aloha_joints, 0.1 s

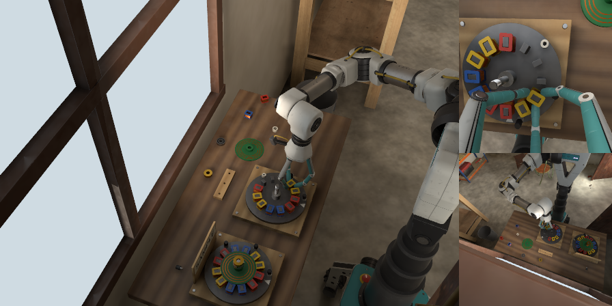R joints 69 31 -76 109 -109 93 5, 428 -3 47, 3 9 -100, -36 -93 -10, 22, tips 0 -18 198, 15 9 199, -16 9 199. Torso joints 357. Base. Camera 147 951 1386, 30 -56 -77, -89 -46 0
[1.208, 0.548, -1.322, 1.903, -1.894, 1.616, 0.090, 0.13, 0.000, -0.018, 0.198, 0.015, 0.009, 0.199, -0.016, 0.009, 0.199, 0.357, 0.000, 0.000, 0.000]

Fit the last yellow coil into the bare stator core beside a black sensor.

[1.205, 0.549, -1.323, 1.901, -1.896, 1.613, 0.088, 0.13, 0.000, -0.019, 0.199, 0.015, 0.010, 0.199, -0.017, 0.009, 0.199, 0.357, 0.000, 0.000, 0.000]
